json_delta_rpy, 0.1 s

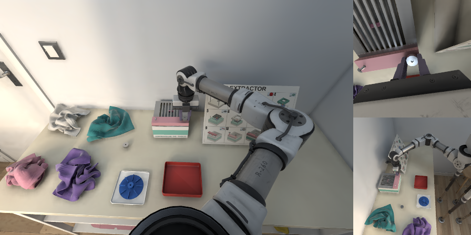R 779 -17 135, 0 0 -100, 6 -100 0, 27. Base. Head 2 46. Camera 251 3 677, 70 3 -72, 4 -100 0

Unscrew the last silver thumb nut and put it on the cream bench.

{"arm": {"position": {"x": 0.5, "y": 0.2, "z": 0.1}, "rotation": {"roll": 0.0, "pitch": -0.1, "yaw": 6.4}, "grip": 0.34}}
